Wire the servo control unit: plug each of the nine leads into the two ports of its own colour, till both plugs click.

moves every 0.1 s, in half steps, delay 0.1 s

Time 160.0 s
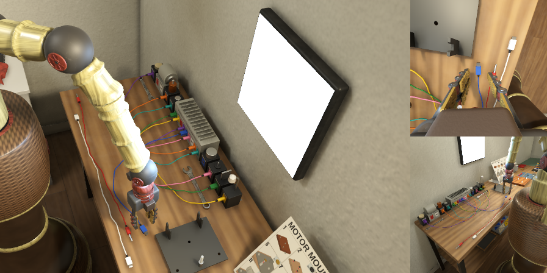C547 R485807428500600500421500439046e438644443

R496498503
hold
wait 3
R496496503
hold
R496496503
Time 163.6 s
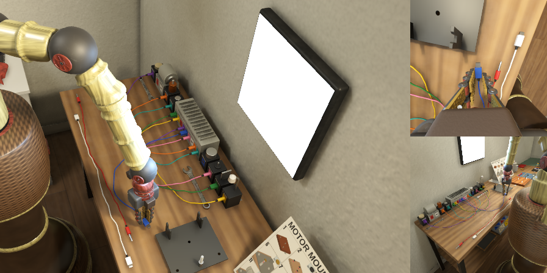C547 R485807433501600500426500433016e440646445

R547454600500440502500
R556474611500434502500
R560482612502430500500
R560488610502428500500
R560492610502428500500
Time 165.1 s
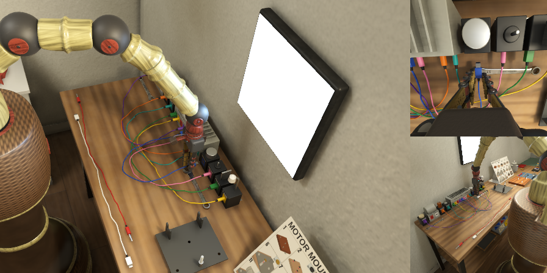C547 R524809496500600500543500410016e453661485

hold
hold
hold
R507496503500498500500
R516496507
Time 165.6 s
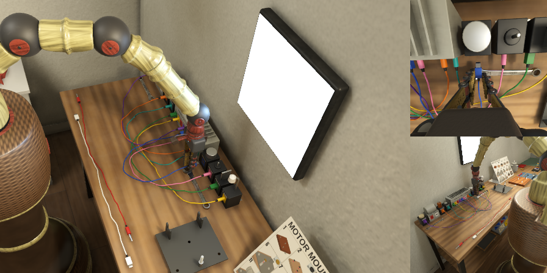C547 R524810496500600500543500410016e453663486

R516496509
R510498508
R509496506
R509494506
R509494506500500498500
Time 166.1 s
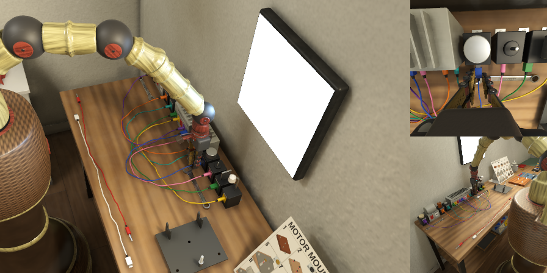C547 R529810498499600500544500410016e454666487

R512494508
R516492509502500498500
R519490510
R520488510503498495500
R525488511
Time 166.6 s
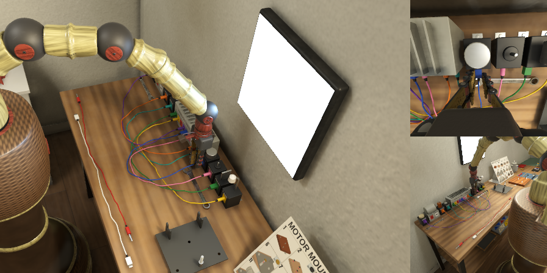C547 R531810499499600500544500410016e455668487

R520488510501500494500
hold
hold
R507492505501500496510
R498496500502500498505
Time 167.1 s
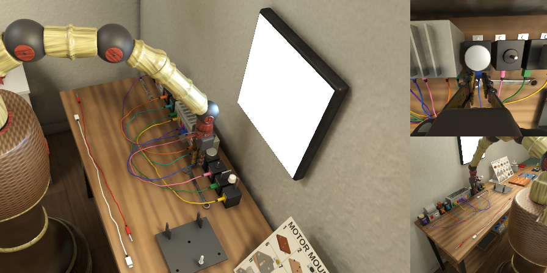C547 R532810500499600500545500410016e456669488

hold
R498496500
hold
Re511498506
hold
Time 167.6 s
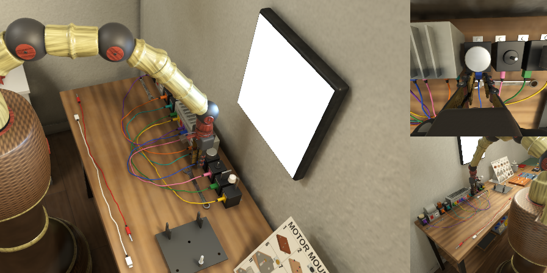C547 R532810500500600500545500410021e456668487

hold
hold
hold
hold
R492478500
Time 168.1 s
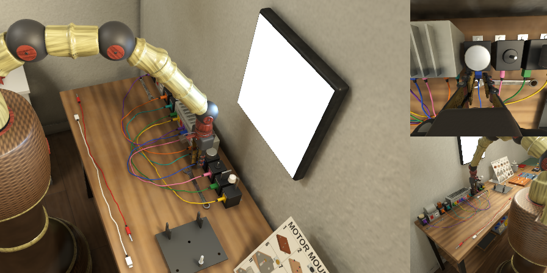C547 R532810500500600500545500410021e456667487

R482458500500500500525
R456444515500494498500
R425448534500488500500
R405466552498480500500
R395486563498472500500
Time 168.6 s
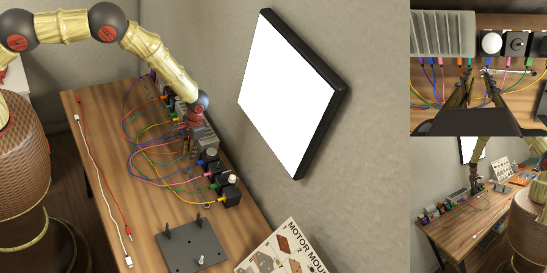C547 R520799504501600500550500413031e450654489

R389500568500468502500
R393500567500466502500
R393500565500462502500
R391500565500460502500
R391500565500460502500
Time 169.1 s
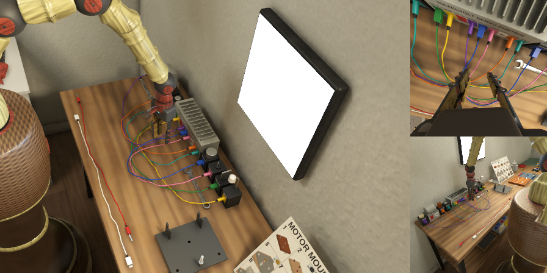C547 R491799523501600500575499434046e438642501

R391500565500458502500
R393500565500458502500
R393500563500458502500
R393500565502456502500
R393500565502456502500
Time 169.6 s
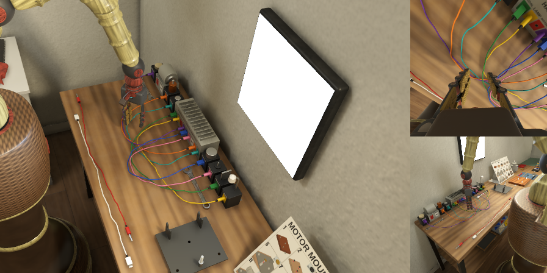C547 R461800541501600499595499469046e425636516

R393500563500458502500
R393500563500458502500
R393500565502460502500
R393500565502462502500
R393500565500464502500
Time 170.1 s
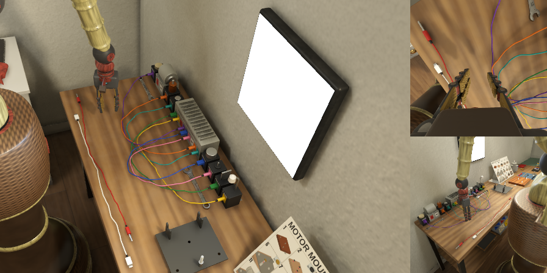C547 R432801560501600500600499508046e408634530

R395500565500466502500
R398502562502468502500
R406506558502474502500
R422512549500480502500
R439516539500486502500
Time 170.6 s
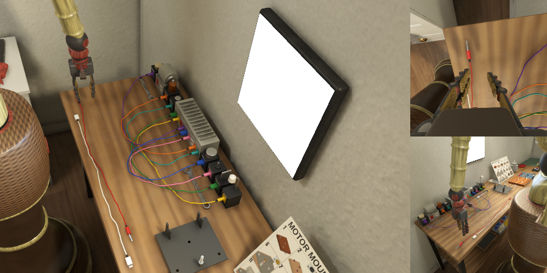C547 R404803576501600499593499537046e389634544

R457516527503492504500
R473512516
R489506506
hold
R500498498
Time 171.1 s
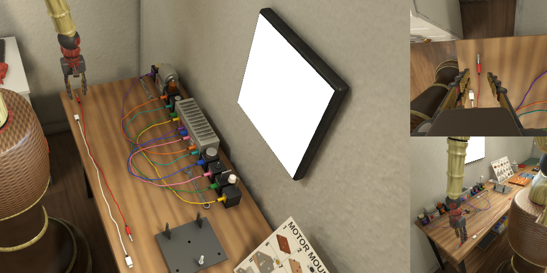C547 R396806582500600500591500542046e383638549

Re504500522
hold
hold
R499520496500500500477
R501542494500502500500
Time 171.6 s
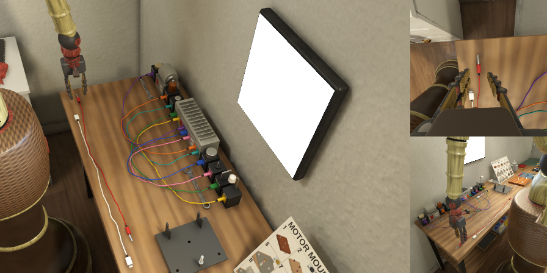C547 R396807582500600500591500542046e383638551

R501548496
R502538500
R500524498
R499512496
R499504496
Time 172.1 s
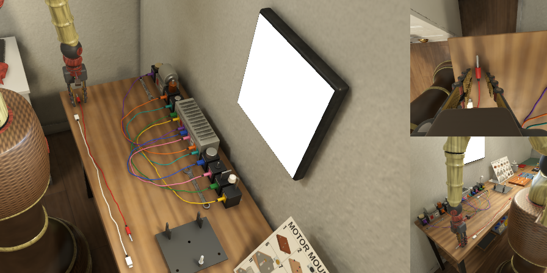C547 R397818582500600500591500541031e386648555

hold
R497502496500500500490
R499502496500500500490
R499502496500500500490
hold
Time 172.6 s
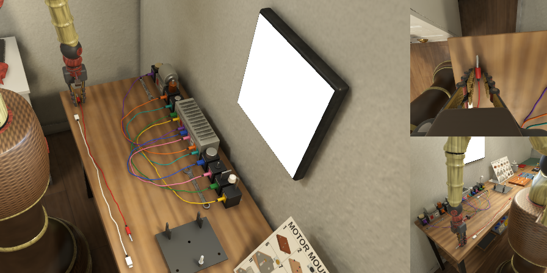C547 R397818582500600500591500541021e386648555

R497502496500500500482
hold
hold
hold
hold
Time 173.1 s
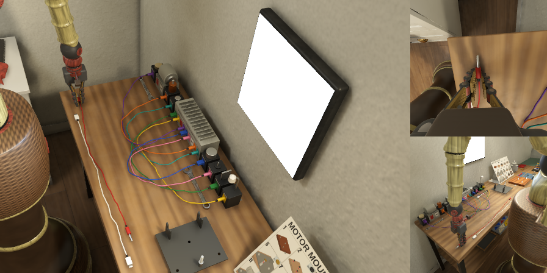C547 R397818582500600500591500541012e386648555

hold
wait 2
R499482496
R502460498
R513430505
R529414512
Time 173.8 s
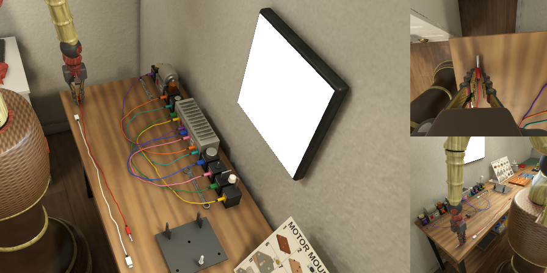C547 R397815582500600500591500541012e385645554

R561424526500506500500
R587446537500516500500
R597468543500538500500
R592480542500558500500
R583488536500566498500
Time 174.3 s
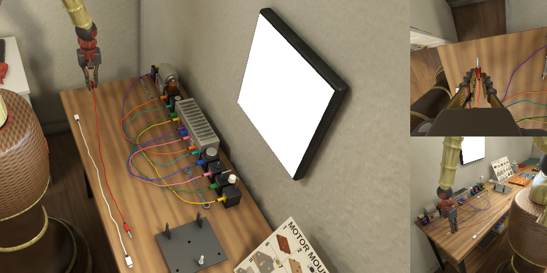C547 R414799590499600500596501527013e392636547

R576492531500568498500
R571496528502568498500
R569496529502566498500
R569498529502566498500
R572500530502568500500
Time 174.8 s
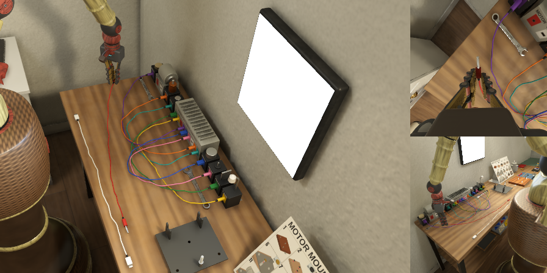C547 R436798600500600500593500464012e402643548

R574502530500568500500
R574504530500564498500
R571514528502558498500
R563526526502548498500
R544538517502530500500
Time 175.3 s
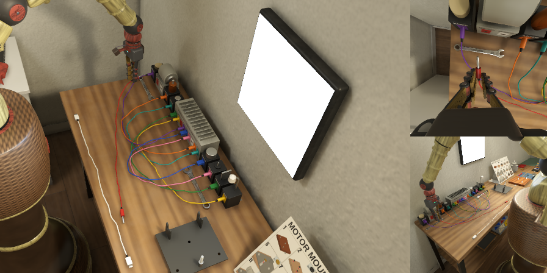C547 R456800609500600499556500417012e412654550

R529540510502512500500
R518530507502504498500
R513516505
R509504502
R506498501
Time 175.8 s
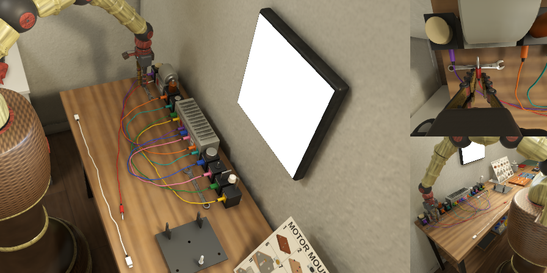C547 R465810613500600500543500410012e417667553

hold
hold
hold
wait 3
R499496494
hold
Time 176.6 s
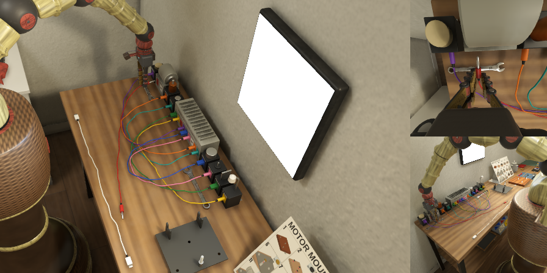C547 R466810613500600500543500410012e418668553

R499496494
hold
hold
hold
R488478492
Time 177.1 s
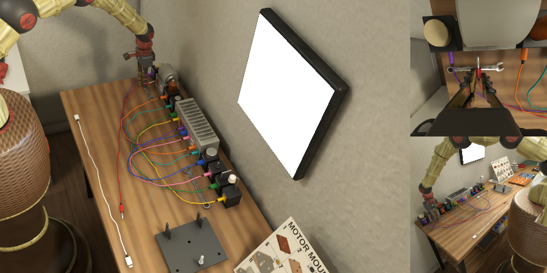C547 R466810612500600500543500410012e418667553

R475460487500496500500
R448446478498482500500
R424446471494464501500
R414466471490446500500
R413488473486432503500
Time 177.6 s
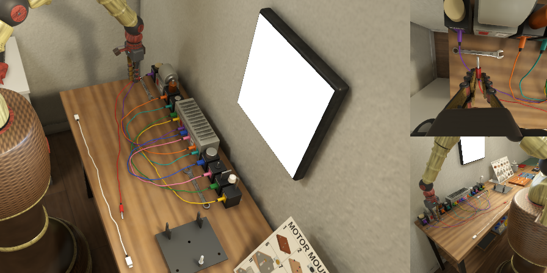C547 R454799608501600498559498420012e411654551

R416508477485428505500
R420512480487428505500
R422518477487428507500
R421522475488430509500
R426528479488438509500
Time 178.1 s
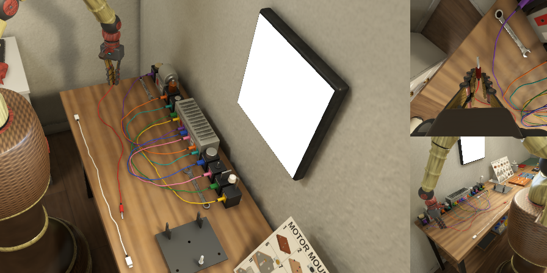C547 R431803602502599486597494476012e399650555

R435536481489446508500
R452542483493462507500
R467542488497478505500
R482532493
R491522496500498500500
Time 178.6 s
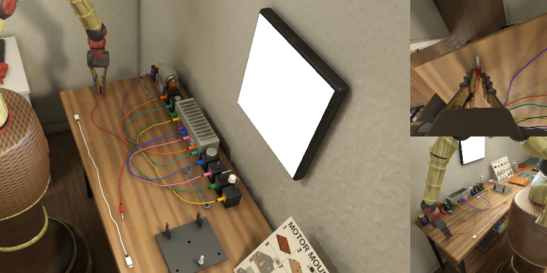C547 R417814599503598480599500513012e392656561

R495510497
R497502496502500500511
hold
hold
hold
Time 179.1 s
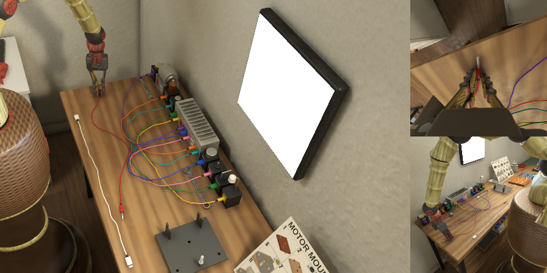C547 R417817598503598480599500514014e392659562

hold
hold
R498496498500500500523
R498486498502500502500
R500476498504500501500
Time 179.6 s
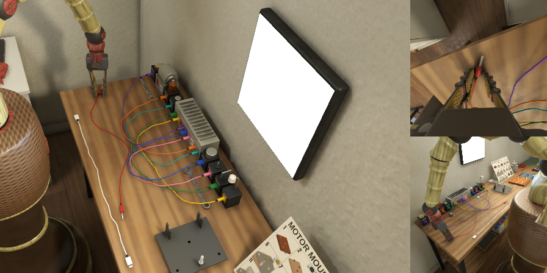C547 R417817598503598480599500514030e392659562

R501468496510500500500
R499466494516500501500
R499464496519500502500
R501466496517500505500
R499476496515502503500
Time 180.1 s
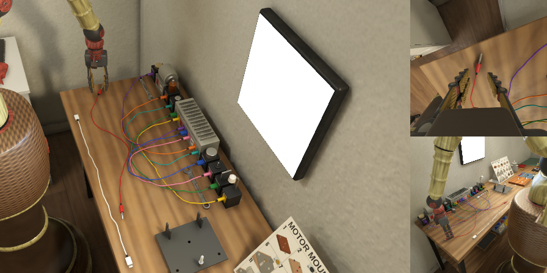C547 R417809598501600493599500514046e392649556

R500484498513502501500
R500492498506500501500
hold
hold
hold
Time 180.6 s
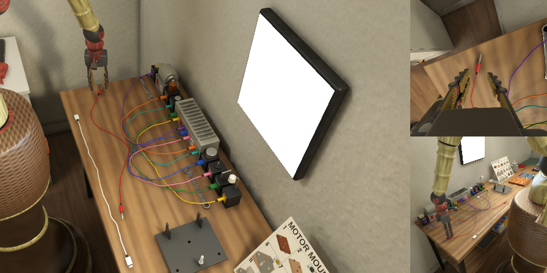C547 R417807598500600500599500513046e393645553

R497504496500506500477
R495512497500514500500
R495516497500520500500
R496516499500522500500
R496514499502522500500
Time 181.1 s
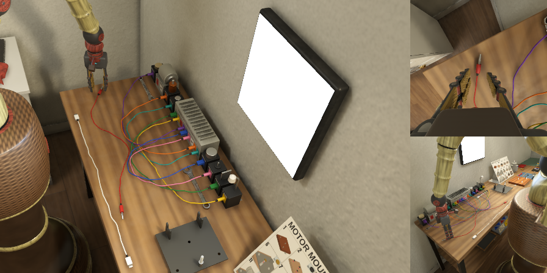C547 R416810598500600500600500502040e394647554

R497512496502522500500
R497510496500518500500
R497510496500512500500
R498516498500506500500
R500522498
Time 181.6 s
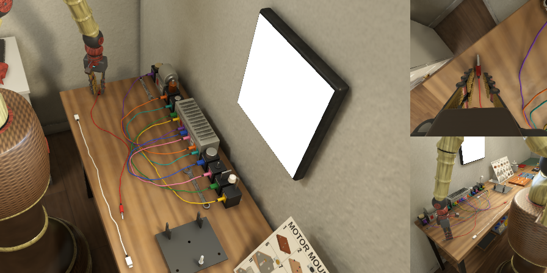C547 R416814598500600500599500486023e394651555

R500518498
R499510496
R499502496
R499502496
hold
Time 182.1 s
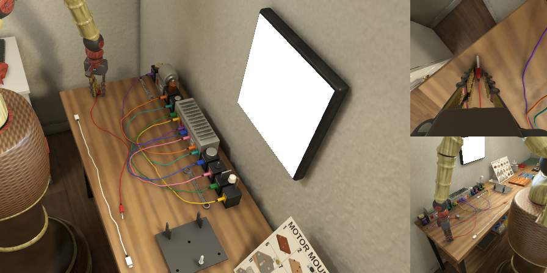C547 R416818598500600500599500485023e395654557

hold
R499502496500500500490
R499502496500500500490
R499502496500500500490
hold
R497502496500500500490
R497500496500500500485
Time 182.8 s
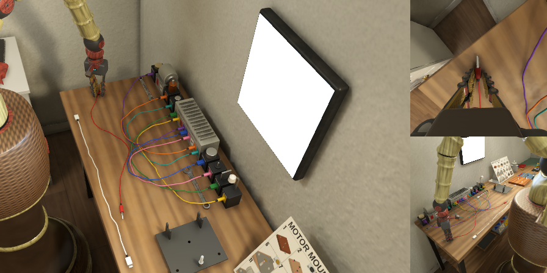C547 R416818598500600500599500485015e395654557

R497500496
hold
hold
hold
hold
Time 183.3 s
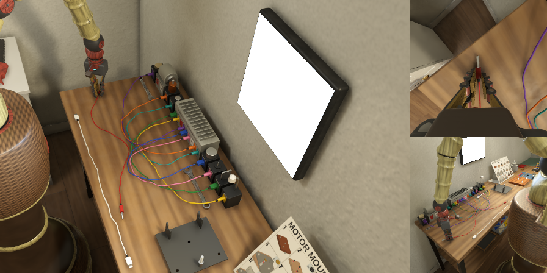C547 R416818598500600500599500485012e395654557

hold
R497478496500502500500
R502454498500506500500
R527426505500522500500
R555416511500542500500
R588434521500560500500
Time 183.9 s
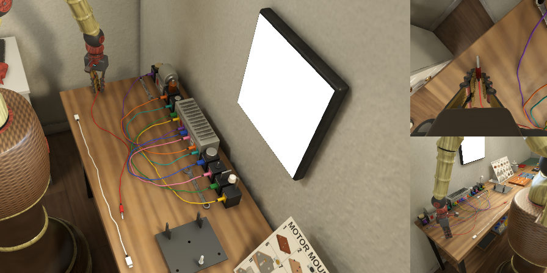C547 R418810599500600500597500478012e395648554

R612462528500570500500
R621482532500572500500
R619488533500570500500
R608498527502562498500
R592508522502550498500
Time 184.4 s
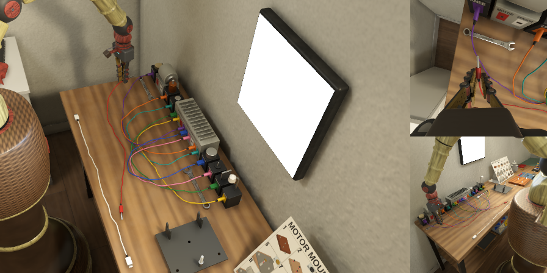C547 R447800607499600499565500424012e408651550

R564528515502530498500
R541542512502514498500
R524538507502506498500
R516522507
R511506504
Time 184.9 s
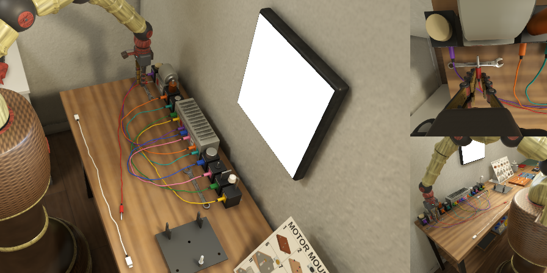C547 R464808611499600499543500410012e417665552

R506498499
hold
R500496498
hold
hold
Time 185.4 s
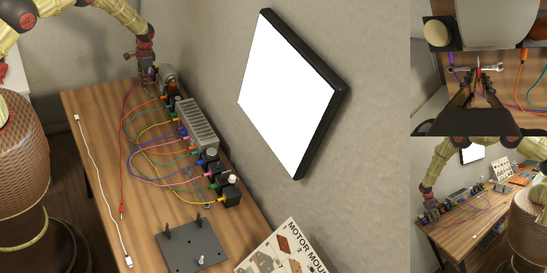C547 R466810612500600500543500410012e418667552

R507496503500498500500
R513498505
R513498503
R509498502
R507494503
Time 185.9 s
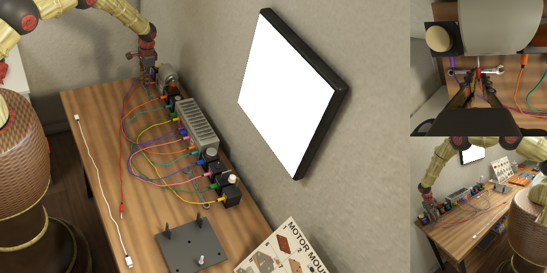C547 R469810614499600500544500410012e419670553

R504494499
hold
hold
R500496498
hold
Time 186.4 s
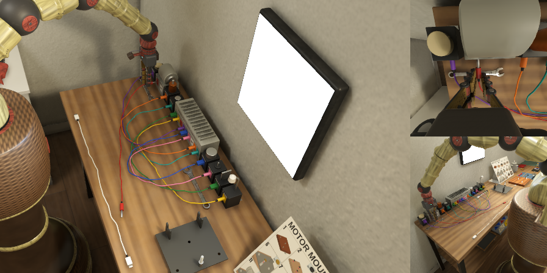C547 R470810614500600500544500410012e419671553

R500496498
R509494502
R520494508
R522496510
R522496510502500498500
R522494508
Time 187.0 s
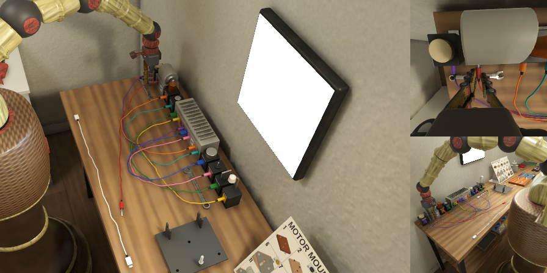C547 R473810616499600499544500410012e421674553

R527490511503500495500
R530488514
R532486516505500493500
R527486511
R520486508
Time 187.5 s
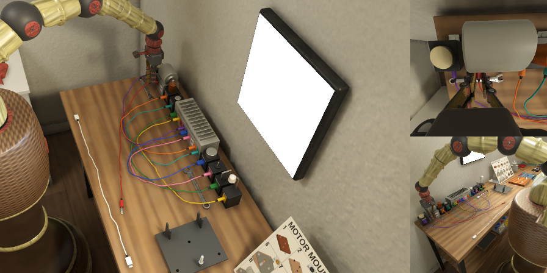C547 R475810617499600498544499410012e422678553

hold
hold
R507490503503500495510
R500494498503500495505
R498496498
R500496498502502498500
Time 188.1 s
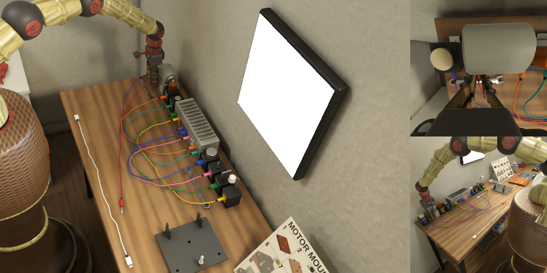C547 R476810617499600499544500410012e422677553

hold
hold
hold
hold
R497494496
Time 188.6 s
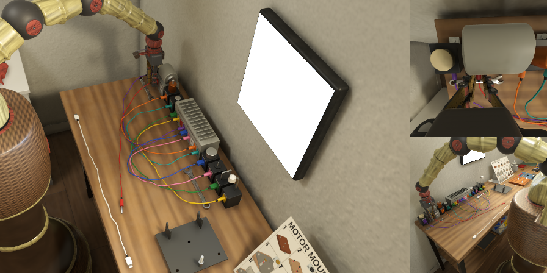C547 R476810617500600500544500410017e421676553

hold
hold
R494476493
R489454484500500500529
R486442452500508500500
R485450415500516500500
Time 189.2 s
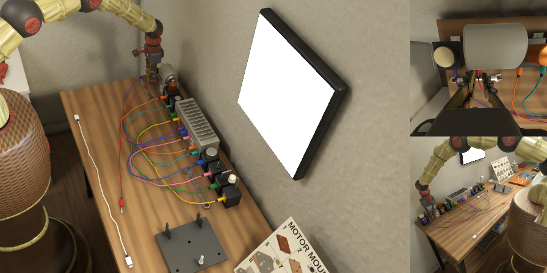C547 R475806616500600500544500410017e420670552

R487468386500526500500
R490488371500534500500
R489498367498538502500
R490500371498540502500
R492500371498544500500
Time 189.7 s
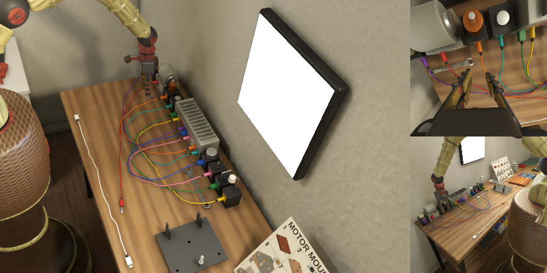C547 R471799587500600501519500402041e421650538

R491500367498548500500
R489498367500548500500
R489498367498548500500
R491500369498550500500
R491500369498552500500
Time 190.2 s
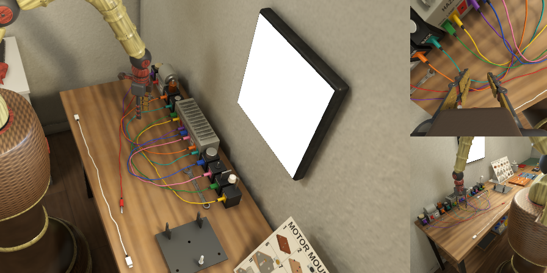C547 R469800551501600501475501403046e425639521

R491500369498552502500
R491500369498550500500
R491500369498550500500
R489500369498550500500
R491500369498548500500
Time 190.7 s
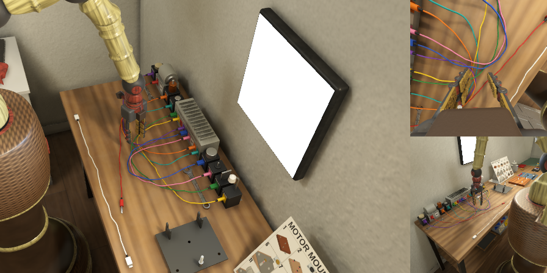C547 R466801516500600501432501426046e429634500

R491500369498546500500
R491500369498544500500
R494500371498542498500
R492502373498538500500
R492506381498532500500
